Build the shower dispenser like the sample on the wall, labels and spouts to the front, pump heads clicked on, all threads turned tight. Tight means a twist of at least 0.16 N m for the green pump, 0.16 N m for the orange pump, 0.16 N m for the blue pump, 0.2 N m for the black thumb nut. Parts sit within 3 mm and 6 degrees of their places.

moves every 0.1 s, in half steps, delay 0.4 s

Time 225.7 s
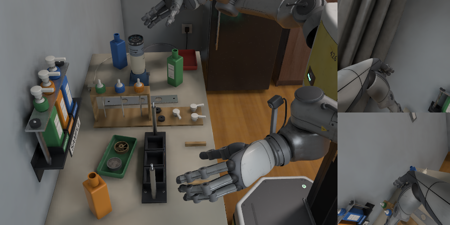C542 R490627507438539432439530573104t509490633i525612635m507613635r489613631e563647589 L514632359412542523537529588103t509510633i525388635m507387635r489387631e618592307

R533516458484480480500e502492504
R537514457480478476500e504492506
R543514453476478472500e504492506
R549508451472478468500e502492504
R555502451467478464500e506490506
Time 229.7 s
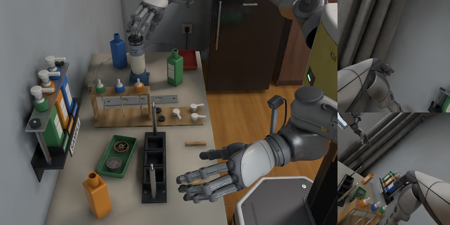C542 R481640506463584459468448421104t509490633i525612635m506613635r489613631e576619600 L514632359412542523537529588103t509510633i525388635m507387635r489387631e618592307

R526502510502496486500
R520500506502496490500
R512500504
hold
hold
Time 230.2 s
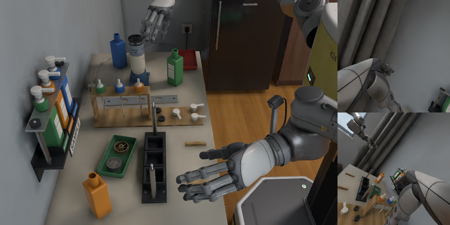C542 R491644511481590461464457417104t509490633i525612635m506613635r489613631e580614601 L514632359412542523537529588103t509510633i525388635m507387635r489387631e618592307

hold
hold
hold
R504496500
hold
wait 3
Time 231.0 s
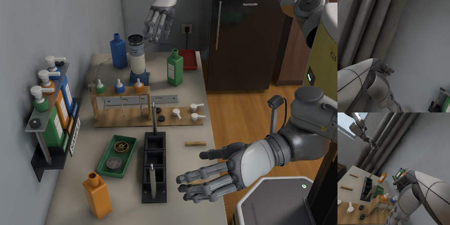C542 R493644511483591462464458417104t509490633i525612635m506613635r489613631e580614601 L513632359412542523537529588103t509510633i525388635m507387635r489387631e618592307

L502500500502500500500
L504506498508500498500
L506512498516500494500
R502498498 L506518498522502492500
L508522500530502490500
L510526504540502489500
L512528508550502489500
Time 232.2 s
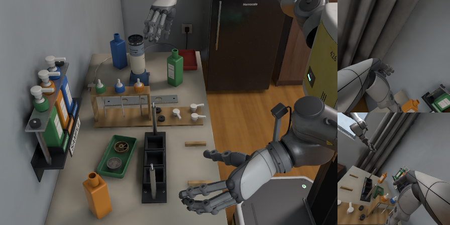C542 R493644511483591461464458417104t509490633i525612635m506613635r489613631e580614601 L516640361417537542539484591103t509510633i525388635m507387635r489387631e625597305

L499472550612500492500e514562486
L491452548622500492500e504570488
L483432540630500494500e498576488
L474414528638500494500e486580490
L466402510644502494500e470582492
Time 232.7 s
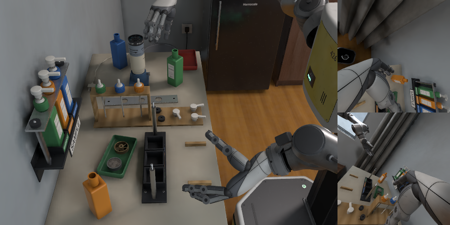C542 R493644511483591462464458417104t509490633i525612635m506613635r489613631e580614601 L517638372418499558534418546103t509510633i525388635m506387635r489387631e630610301

L456396489648502494500
L444402465650502492500
L435416449652502488500
L421440437652502486500e416586515
L409466431648502484500e404586525
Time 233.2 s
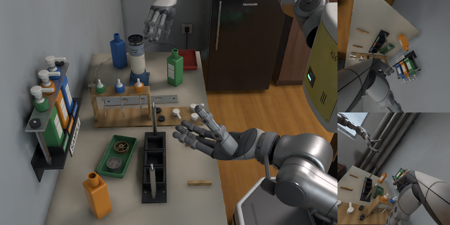C542 R493644511483591462464458417104t509490633i525612635m506613635r489613631e580614601 L508614375416450520527428436103t509510633i525388635m506387635r489387631e625629299

L397498435642500480500e394576533
L389528448634498476500e387554538
L382556468626496472500e385538542
L384576494616492468500e383522548
L392590518605488463500e383508554
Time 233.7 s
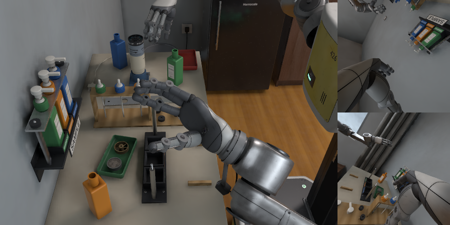C542 R493644511483591462464458417104t509490633i525612635m506613635r489613631e580614601 L483604356409485461526553419103t509510633i525388635m506387635r489387631e604647303

L405600541591484461500e387496558
L421602557579480461500e393486561
L439598567567478459500e399476563
L455590571553476459500e407468563
L471580572541474461500e415462563
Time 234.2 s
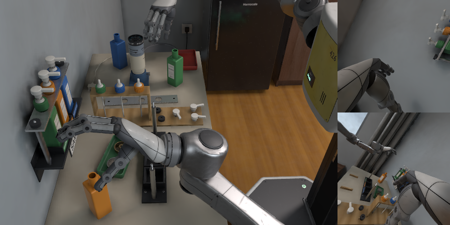C542 R493644511483591462464458417104t509490633i525612635m506613635r489613631e581614601 L454629359419550469553584495103t509510633i525388635m506387635r489387631e575652316

L487568566530472464500e425460561
L497556558520472468500e435456557
L505542550512474472500e443458555
L509530540508476478500e453460549
L512522532504480482500e461468545
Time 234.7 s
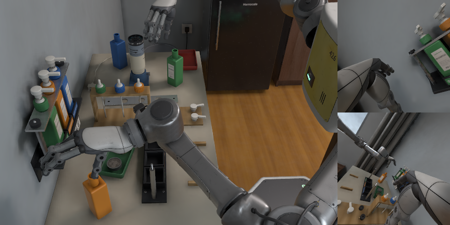C542 R493644511483591462464458417104t509490633i525612635m506613635r489613631e581614601 L446651375444581480572559537103t509510633i525388635m506387635r489387631e553644331

L514516522502482484500e469470538
L512510516500486488500e476478532
L510504510498490492500e482480524
L508500506498492496500e488490518
L506500500500496498500e494498510
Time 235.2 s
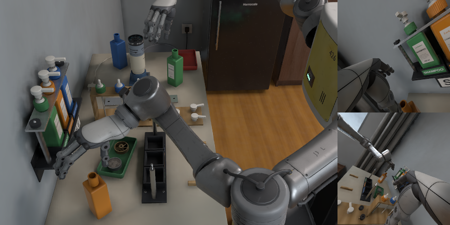C542 R493644511483591461464458417104t509490633i525612635m506613635r489613631e581613601 L448660385465591477572542556103t509510633i525388635m506387635r489387631e542634342

Le498502504
hold
hold
hold
hold
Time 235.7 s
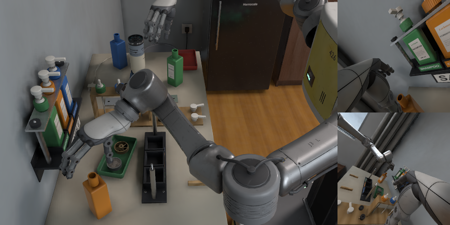C542 R493644511483591461464458417104t509490633i525612635m506613635r489613631e581613601 L450661387470592475570539560103t509510633i525388635m506387635r489387631e540632345

hold
L504496496
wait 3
L504508498t500498501i500502501m500502500r500502500
L504520498t501494501i500506501m500506500r500506500
L504536498t501491500i500509500m500509500r500509500
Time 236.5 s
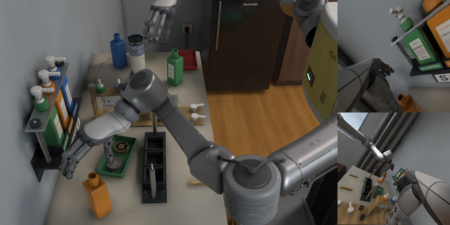C542 R493644511483591461464458417104t509490633i525612635m506613635r489613631e581613601 L450660387470592475570539559103t509510633i525388635m506387635r489387631e540631345

L504548498t502490500i500508499m500510500r500510500
L504558498t502491500m500511500r500510500e500526504
L502562500t501496500m500505500r500505500
L502558500t501496500i500504500m500504500r500504500
L502548500t500495500m500501500
L502532498t501482500i500511501m500505500
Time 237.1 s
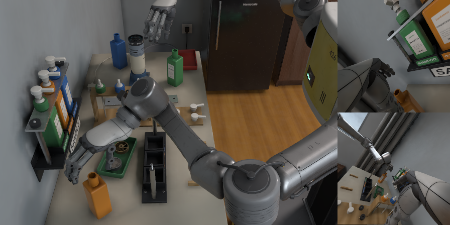C542 R493644511483591461464458417104t509490633i525612635m506613635r489613631e581614601 L451669387470592475570539560083t511499634i525399636m506398635r489398631e540637345

L502522498t500499500i500501500m500501500
L502510498t499505500i500499500
hold
hold
hold
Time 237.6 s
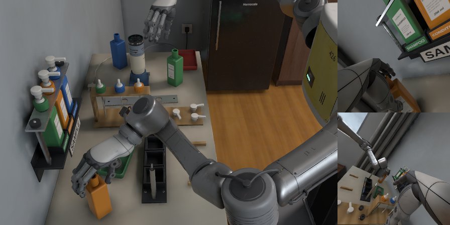C542 R493644511483591461464458417104t509490633i525612635m506613635r489613631e581614601 L450682387470592475570539560062t513485634i525408636m506406635r489403631e541643346

Lt500499500i500501500m500502500r500502500
Lt501496500i500504500m500505500r500505500
Lt501492500i500508500m500508500r500508500
Lt502490500i500510500m500510500r500510500
Lt502490500i500510500m500511500r500511500
Lt502490500i500510500m500511500r500511500
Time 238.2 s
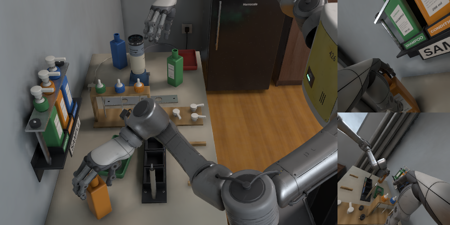C542 R493644511483591461464458417104t509490633i525612635m506613635r489613631e581614601 L450682387470592475570539560070t512492634i525406636m506407635r489406631e541643346

Lt500502500i500505500m501500500r500501500
Lt500496499i500501499m500500499r500501500
Lt501486498i500504499m500502499r500501500
Lt502478496i499509498m500506498r500503499
L504496500t501479496i499511498
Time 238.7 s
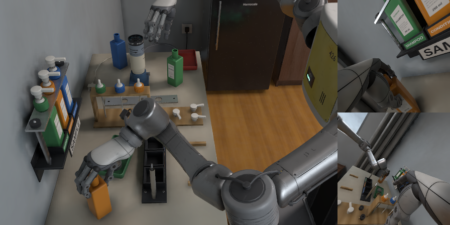C542 R493644511483591461464458417104t509490633i525612635m506613635r489613631e581614601 L451682387470592475570539560049t513485634i525419636m507419636r489418632e541643346

L506480502t502478496i499513498m500508499r500504499
L510466506500504500500t501478496r500503500
L528462526500514498500t501478496e502478490
L547468547500524498500t501478496e508480482
L561472561500532498500t501478496i499511498r500503499e512486478
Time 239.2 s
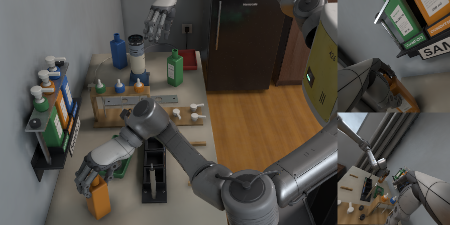C542 R493644511483591461464458417104t509490633i525612635m506613635r489613631e581614601 L451681387470592475570539560046t513482634i525419635m507419635r489418631e541643346

L565476567502536498500t501477496e512490480
L567478569502538498500t501477496e512490480
L569480569502538496500t501477496
L571484569502538496500t501477495r500502500
L571486571502540496500t501477495
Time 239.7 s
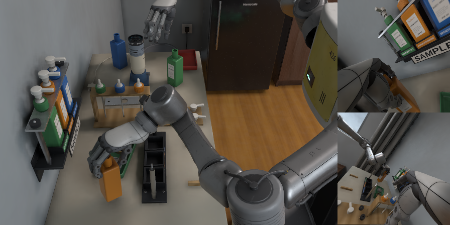C542 R493644511483591461464458417104t509490633i525612635m506613635r489613631e581614601 L464673401466592483583538540046t513482634i525420635m507420635r489418631e543638341

L571494571500540496500t501477495e502500498
L569500569500536498500t501478496r500503500e498502504
L557504557502526498500t501478496e496504506
L543504541502514498500t501478496
L524504520t501478496
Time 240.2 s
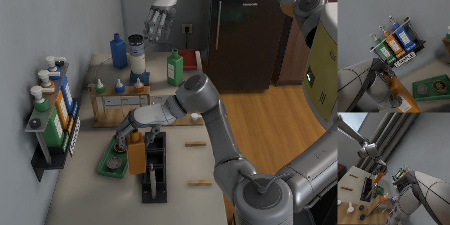C542 R493644511483591461464458417104t509490633i525612635m506613635r489613631e581614601 L481670420464593495593536510046t513482634i525420635m507420635r489418631e545637338

L510502506t501478496
Lt501477496
Lt501477496
Lt501477496
L500498498500502498500t501478495
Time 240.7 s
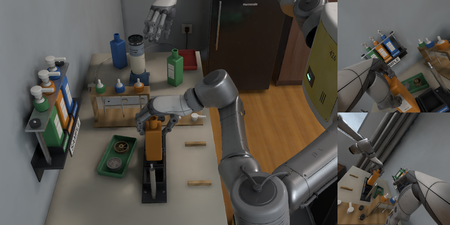C542 R493644511483591461464458417104t509490633i525612635m506613635r489613631e581614601 L488671428465594499593535502046t513482634i525420635m507420635r489418631e544638340

L498504500500504496500t501478495
L498520498t501477495
L500538498t501478496m499507498
L502542498t501478496
L504536498t501478496
L502518498t501477496e502508500
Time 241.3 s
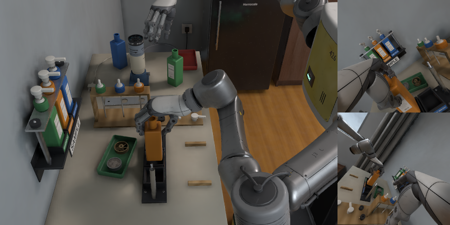C542 R493644511483591461464458417104t509490633i525612635m506613635r489613631e581614601 L488673428466594500594534500046t513482634i525420635m507420635r489418631e544639340

L502506500t501477496
Lt501477495
Lt501477495
R500498500t500501500i500498500m500498500r500498500 Lt501483497i500508499m500505499
R494500510t501505501i500495501m500495500r500495500 Lt500494500i500503500m500502500r500501500
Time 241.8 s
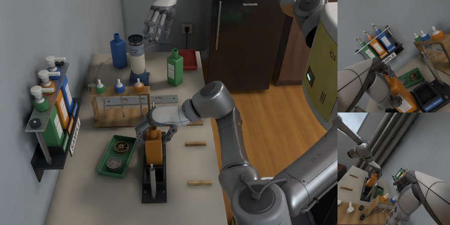C542 R493644511483591461464458417104t509490633i525612635m506613635r489613631e581614601 L488680428466594500594534500046t513482634i525420635m506420635r489419631e545643340

R486502522t501508500i500492500m500492500r500492500 L502494498t500501500i500499500m500499500r500499500
R475504540502504498500t502510500i500491500m500490500r500490500 L502474498
R465506552504508498500t502510500i500490500m500489500r500490500 L502452496i500499500m500499500r500499500
R459508561506510498500t500506501i500497500m500498500r500495500e490504496 L504438490t500500499i500499500m500499500r500498500
R457508563508510496500t501528499i499485500m500492500r500495500e482500492 L506436476500504502500t500502500i500497500m500497500r500496500
R455508563510512496500t500502500i500498500m500498500r500498500 L509442444500514502500t499506500i500493500m500493500r500493500e547450435
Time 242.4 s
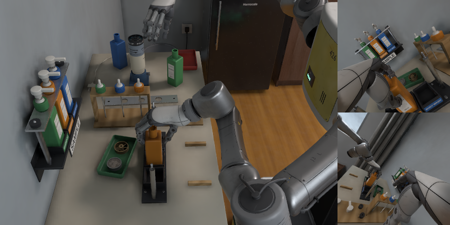C542 R491644515483591462463458417092t510497634i525604636m506606635r489606631e580615601 L488680428467594500594533500049t513484634i525419635m506419636r489418631e545642340

R453508559510512496500t500508499i500494500m500495500r500498500 L511448412500526502500t499508500i500491500m500490500r500491500e587440399
R451510557508512496500t498488500i501505500m501500500 L516456392502532504500t499508500i500490500m500489500r500490500e620440384
R449512557508512496500m501500500 L518460386502534504500i500493500
R447514559508512496500m500501500 L518462386502536504500t500502500r500497500
R447518559508512496500 L516464386502536504500
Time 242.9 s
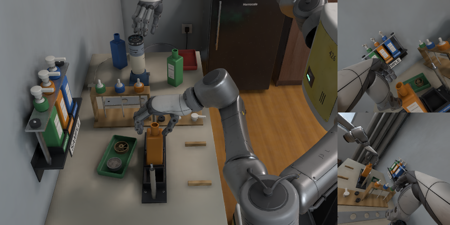C542 R477648533483594469454465419065t512513634i524593636m506596635r489597631e577615600 L489664418466594503593535491062t512490634i525411635m506411636r489410631e554630327

R447518557508512496500 L516466386502536504500
R447520553508512496500 L516468388502534502500
R455516543508510498500 L513472408504528502500
R468514534506508498500 L509478428504520502500
R474510528506506498500 L507482440502516502500
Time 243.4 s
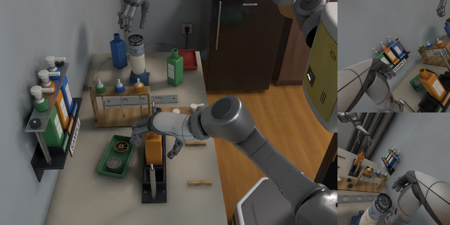C542 R465652547485596476445471422073t511506634i525596636m507596635r489597631e569618596 L492655393465593513586538466073t511494634i525405635m506404636r489404631e590613306

R476510526504506498500 L507484442500516502500
R476510526504506500500 L507484442500516502500
R478510524502504500500 L509484446500516500500
R480508522502504500500 L511484448500516500500
R480510522504504498500 L511484450500516500500
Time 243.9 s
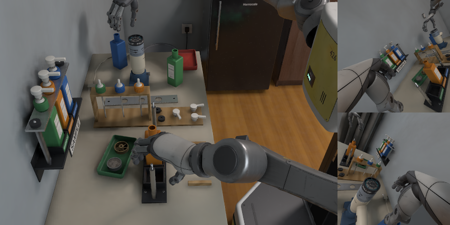C542 R455656557486597481439477424073t511506634i525596636m507596635r489597631e561621591 L495649372466591523576540449073t511494634i525405635m506404636r489404631e607600304

R480510522 L511484450502514500500
R482508520 L509484452502510500500
R488504514 L506490466
L506494486
hold
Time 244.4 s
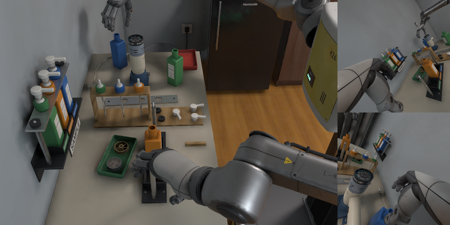C542 R449659564487598484436479426073t511506634i525596636m507596635r489597631e555622586 L496645359468591528567542439073t511494634i525405635m506404636r489404631e612597305

R504498502
hold
hold
hold
L502500502
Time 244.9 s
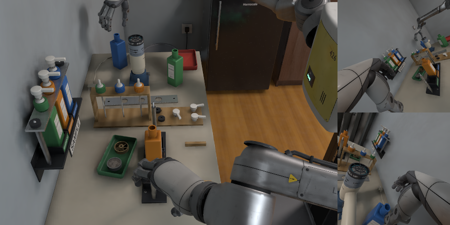C542 R446660566487598484436480426073t511506634i525596636m507596635r489597631e553623584 L497644353469591529565543438073t511494634i525405635m506404636r489404631e613596305

hold
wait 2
R504522500
R504548498500502500500 L502498500
R502578498e498532498
R502590500
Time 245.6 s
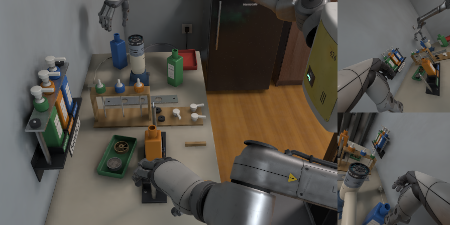C542 R446660566487598484436480426073t511506634i525596636m507596635r489597631e553623584 L497644353469591529566542438073t511494634i525405635m506404636r489404631e612597305

R502580500
R504556498
R504526500
hold
R502498500
